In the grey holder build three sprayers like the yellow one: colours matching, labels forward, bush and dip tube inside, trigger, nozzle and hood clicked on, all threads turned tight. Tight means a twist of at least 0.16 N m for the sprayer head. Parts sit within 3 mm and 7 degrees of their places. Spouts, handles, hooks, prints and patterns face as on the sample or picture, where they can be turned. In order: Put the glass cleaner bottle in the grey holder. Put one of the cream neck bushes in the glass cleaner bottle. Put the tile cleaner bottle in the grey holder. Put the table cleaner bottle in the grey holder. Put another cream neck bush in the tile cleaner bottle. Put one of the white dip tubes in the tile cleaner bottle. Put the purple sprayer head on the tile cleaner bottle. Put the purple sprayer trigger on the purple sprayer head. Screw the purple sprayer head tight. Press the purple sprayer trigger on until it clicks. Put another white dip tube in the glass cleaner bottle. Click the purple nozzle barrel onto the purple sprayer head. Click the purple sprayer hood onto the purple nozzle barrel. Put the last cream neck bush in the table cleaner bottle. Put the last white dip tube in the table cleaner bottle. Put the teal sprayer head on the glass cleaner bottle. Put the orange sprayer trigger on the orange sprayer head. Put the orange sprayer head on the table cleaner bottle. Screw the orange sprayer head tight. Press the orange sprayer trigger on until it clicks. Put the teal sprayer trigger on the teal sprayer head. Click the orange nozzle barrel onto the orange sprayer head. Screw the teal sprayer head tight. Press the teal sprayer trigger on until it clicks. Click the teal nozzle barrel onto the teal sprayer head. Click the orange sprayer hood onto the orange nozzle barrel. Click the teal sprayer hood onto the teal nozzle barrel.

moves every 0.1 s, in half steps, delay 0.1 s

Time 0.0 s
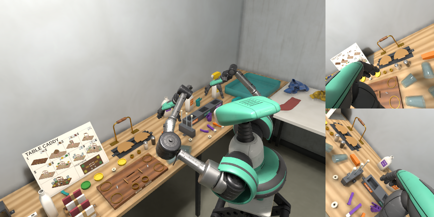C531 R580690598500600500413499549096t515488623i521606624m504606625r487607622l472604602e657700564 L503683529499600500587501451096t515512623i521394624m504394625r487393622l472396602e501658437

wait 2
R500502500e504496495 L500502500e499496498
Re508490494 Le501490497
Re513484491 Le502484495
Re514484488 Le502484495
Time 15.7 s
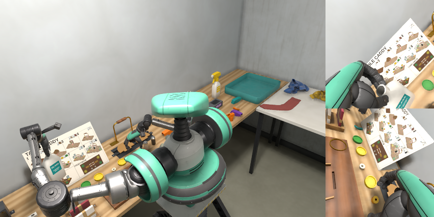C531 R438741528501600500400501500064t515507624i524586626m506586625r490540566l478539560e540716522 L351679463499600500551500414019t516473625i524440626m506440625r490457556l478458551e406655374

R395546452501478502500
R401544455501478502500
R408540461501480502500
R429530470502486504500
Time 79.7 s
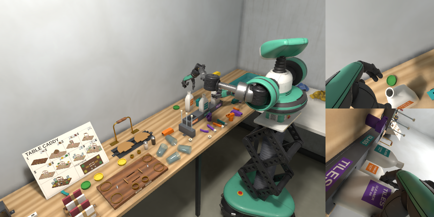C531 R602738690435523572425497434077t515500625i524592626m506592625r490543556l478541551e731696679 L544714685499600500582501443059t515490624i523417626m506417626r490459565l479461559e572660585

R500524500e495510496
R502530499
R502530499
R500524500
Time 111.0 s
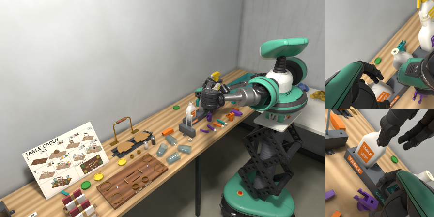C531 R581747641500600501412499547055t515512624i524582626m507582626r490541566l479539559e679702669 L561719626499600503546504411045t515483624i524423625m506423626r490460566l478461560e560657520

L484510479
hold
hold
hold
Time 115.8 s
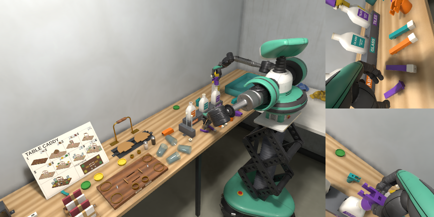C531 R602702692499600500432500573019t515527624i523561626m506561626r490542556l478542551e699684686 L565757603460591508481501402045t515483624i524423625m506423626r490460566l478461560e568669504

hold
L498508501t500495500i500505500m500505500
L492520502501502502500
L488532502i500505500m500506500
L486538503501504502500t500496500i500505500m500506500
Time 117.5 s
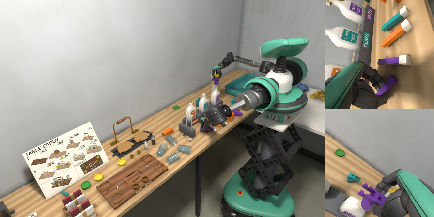C531 R602702692499600500432500573019t515527624i523561626m506561626r490542556l478542551e699684686 L562767605459591510478501402012t515471625i524443626m506445626r490460566l478461560e565673509

Lt502483495i499505497m499508496r500500497l501500497
Lt502479493i498507496m499509495
Lt502481494r500500497
Lt501484495m500508496r500500497l501499497
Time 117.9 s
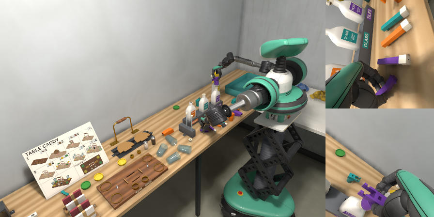C531 R602702691499600500432500573019t515527624i523561626m506561626r490542556l478542551e699684686 L561767604459591510478501402009t515469624i523444625m506446626r490460563l479461557e565673509

Lt501487496i499506498m500507497
Lr500500497
Lr500499497l500500498
Li500505499l500500498
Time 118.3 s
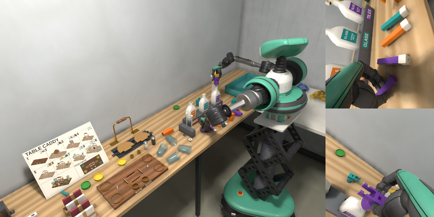C531 R602702691499600500432500573019t515527624i523561626m506561626r490542556l478542551e699684686 L561767604459591510478501402009t515469624i523444625m507446626r490460560l479460554e565673509

R500508500503498501500 L501488502
R500520500504494503500e514504501 L501470502499498498500r500499498l500499498
R500528500502494504500e519506501 L505446513498488492500
R500526500 L513426532499474480500
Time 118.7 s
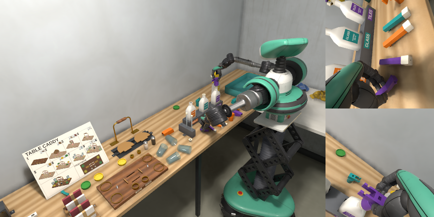C531 R602705692498600502430498571019t515527624i523561626m506561626r490542556l478542551e701685686 L562761605461592508482501402009t515469624i524444626m507446626r490459557l479459552e566671507

R500524500501498502500 L518416547497462470500r499499499l500499499
R500524500 L522414554498456462500e482476535
R500524500 L524416557502452461500e481474540
R500522500 L524420557505450463500
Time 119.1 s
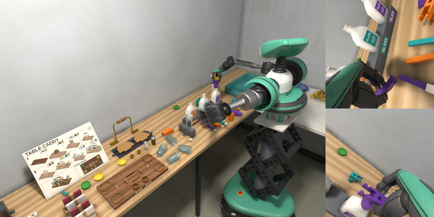C531 R602710691497600502429497571019t515527624i523561626m506561626r490542556l478542551e702686685 L566746614481598500508502400009t515469624i524444626m507446626r490458556l478458551e562666513

R502518499 L526434557508450464500t501486496i498506497r500499500
R502508499 L526448557512450464500t501484495i498507497m499508496
L525462559515450465500t501482495m499509496
L526476561519450467500t501482494i499508497
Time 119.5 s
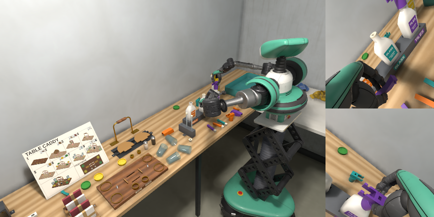C531 R602712692497600502429496571019t515527624i523561626m506561625r490542556l478542551e703687685 L573733626507600505544502410009t515469624i524444625m507446626r490458556l478458551e560665522

L529488562522450470500m499510495
L530498561525450471500
L531506558526452472500e495528550
L530514552526456477500e499534548
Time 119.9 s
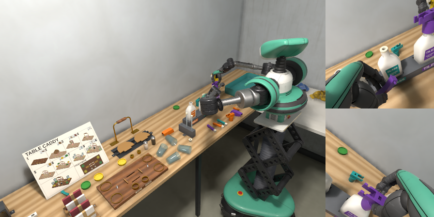C531 R602712692497600502429496571019t515527624i523561626m506561625r490542556l478542551e703687685 L579731640523593527573502432008t515468624i524444625m508446626r490457556l478458551e558670532

L526514545525462482500t501485495i498506498m498509495e500536543
L518512533518472488500t501487496i498505498m498508496
L510508519511484494500
L505502509505492497500
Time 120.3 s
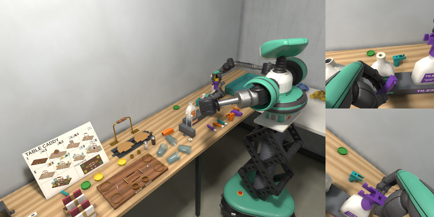C531 R602712692497600502429496571019t515527624i523561626m506561625r490542556l478542551e703687685 L584733649525585547587502452009t515469624i524444625m507446626r490457556l478458551e558676539

Lm499507497
L500500500500500500500
hold
Rt501509498i499495498m500495498r500501500
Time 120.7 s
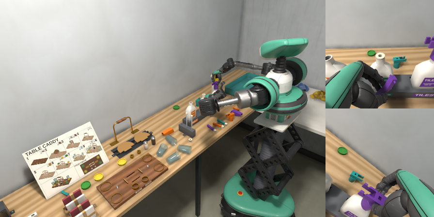C531 R602712692497600502429496571019t515527624i523561626m506561625r490542556l478542551e703687685 L585733650524584548588502453009t515469624i524443625m506446626r490457556l478458551e558676540

R500502500t500501500i500499500m500499500r500500499
Rt500499500i500501500m500501500r500499500
Rt500499500i500502500m500502500r500499500
R502492499t500498500i500502500m500503500
R501470497t500498500i500503500m500503500r500501500
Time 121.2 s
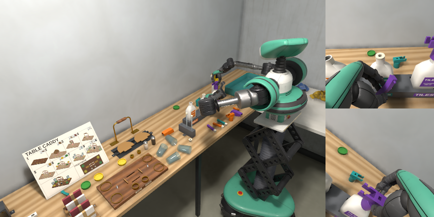C531 R602712692497600502429497571023t514525624i523563626m507562625r490541556l478542550e702687685 L585733650524584548588502453009t515469624i524443625m506446626r490457556l478458551e558676540

R501446488500488500500t500494500i500509500m500509500r500499502l501498502
R504430473499468498500t500497500i500507500m500507500r500499506l500498505
R506444460499454498500t501500500r500499505l500499504
R507478453498446496500l500499506
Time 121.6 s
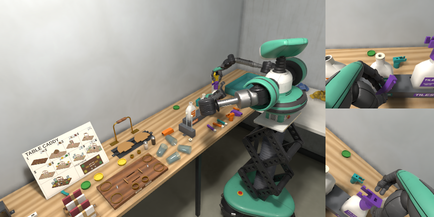C531 R602701688498600501420497560035t514521624i524570626m507570626r490540560l478540554e702683687 L584733650524584548588502453009t515469624i524443625m506446626r490457556l478458551e558676540

R504508457500450496500r500501504
R504522469499464498500l501499504
R503520480500478500500
R502510490r500500502
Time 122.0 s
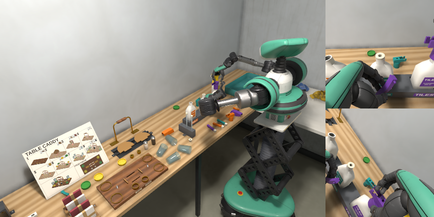C531 R603703680500600501405499532033t515523624i524571626m507571626r490541564l479539559e705685686 L584733650524584548588502453009t515469624i524443625m506446626r490457556l478458551e558676540

hold
R500500500r500499501
hold
R501502502t500505500i500493500m500494500
R498506501
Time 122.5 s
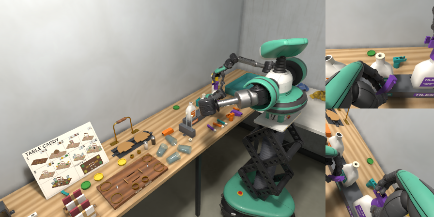C531 R603703679500600501405499530033t515523624i524571626m507571626r490540566l479539559e705685686 L584733650524584548588502453009t515469624i524443625m506446626r490457556l478458551e558676540

R498510501497500499500t500505500i500493500m500494500
R500512500t500504500i500493499m500494499
R501512502t500504500i500493500m500494500
R500514500t500504500i500493500m500495500
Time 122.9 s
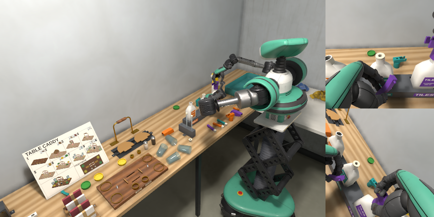C531 R603706679500600500405500530018t515529624i524561626m507563625r490540566l479539559e706686686 L584733650524584548588502453009t515469624i524443625m506446626r490457556l478458551e558676540

R500514500t500504500i500494500m500495500
R500514500t500505500i500493500m500494500e504498500
R500512500t500505500i500494500m500495500
R500512500t499505500m500495500 Lt500487496
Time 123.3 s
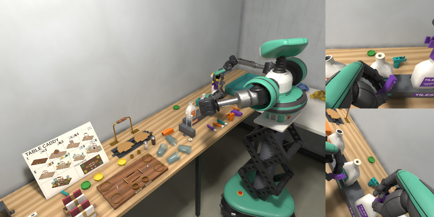C531 R603709680500600500405500530006t516534624i524554627m507556626r490540566l479539559e706686686 L584733650524584548588502453009t515469624i524443625m506446626r490457556l478458551e558676540

R500512500t499505500m500496500
R502512499t500505500
R503514501t500505500
Rt500503499i500499499m500499500
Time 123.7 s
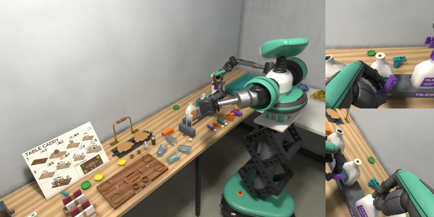C531 R603709679499600501405499530000t515539625i524550626m507550625r490540566l479539559e707687686 L585733650524584548588502453009t515469624i524444625m506446626r490457556l478458551e558676540

Rt501508497i499496498m499497499r500500499l500501499
Rt500504498i499498499m500498499r500500497l500500498
Rt500504499l500500497
Rm500499500r500500497l500500497
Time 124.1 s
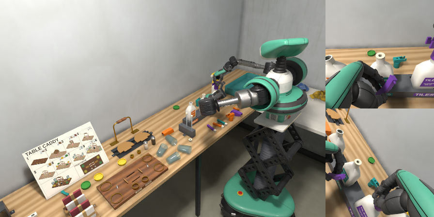C531 R603709679499600501404498530000t515541624i523550625m506549624r490540564l479539558e707687686 L585733650524584548588502453009t515469624i524444625m506446626r490457556l478458551e558676540

hold
R493512504r499501498l500501499
R475514504l500501499
R460514515
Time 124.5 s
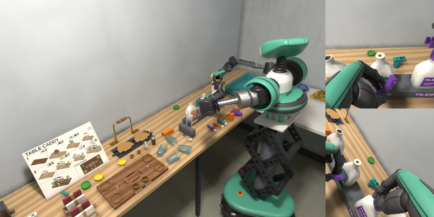C531 R600709680499600501405499530000t515540625i523550625m506548624r490541561l478540555e704687685 L585733650524584548588502453009t515469624i524444625m506446626r490457556l478458551e558676540

R455512531
R460508556 Li499505499m500508496
R472502579
R497498583
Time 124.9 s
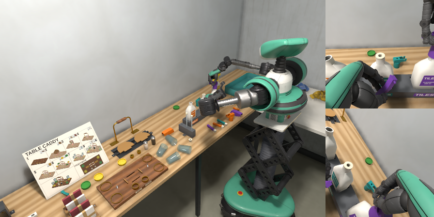C531 R592711690501600500405501530000t515540625i523550625m506549625r490541561l478540555e697686685 L584733650524584548588502453009t515468624i524443626m507446626r490457556l478458551e558676540

R528498573
R555500548
R575502517t500506498i499497499m500497499
R580500484i499496499r500501498l501501498
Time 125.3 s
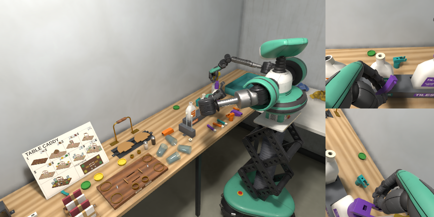C531 R604711700500600500405500530000t515542624i523550626m507550625r490541561l478540555e706686686 L584733650524584548588502453009t515469624i524444626m507446626r490457556l478458551e558676540

R577500457t500503499i500498499m500498499l501500499e582494501
R551500439t500502499m499499499r500500499
R514500429r500500501l500499501
R473502428t500504498
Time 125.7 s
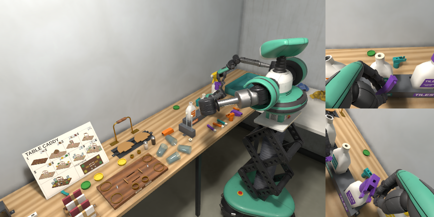C531 R613712690500600501405499530000t515541624i524550625m506550625r490541560l479540554e718686686 L585733650524584548588502453009t515469624i524444626m507446626r490457556l478458551e558676540

R439500433t500504499r500500501
R424500457
R422502490
R434502529
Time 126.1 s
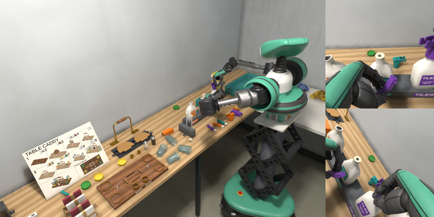C531 R597712681500600500405500530000t515541624i524550625m506549624r490541561l478540555e703688685 L584733650524584548588502453009t515469624i524444626m507446626r490457556l478458551e558676540

R453502560
R479500579
R503500587
R532498572
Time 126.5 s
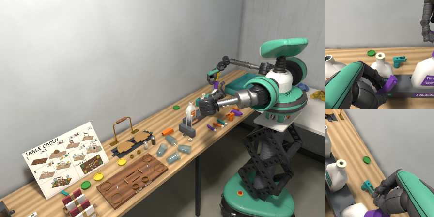C531 R593712695500600500405501530000t515541624i524550625m506550625r490541561l478540555e698686685 L584733650524584548588502453009t515469624i524444626m507446626r490457556l478458551e558676540

R557498542e558494510
R577500509t500508497i498495498m500496498e580496509
R589502480t501515494i498492497m500493496r500501499l501501499e590498504
R573502454t502515494m500492496r500501497l501501498
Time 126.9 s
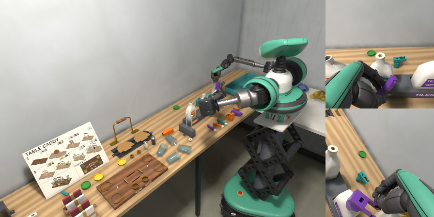C531 R607712699500600500405500530000t515543624i524550625m506550625r490541560l478540555e713686686 L584733650524584548588502453009t515469624i524444626m507446626r490457556l478458551e558676540

R540500435i498492497
R501502425r500501497l500501498
R466500428t501514494l500501498
R438502443r500501498
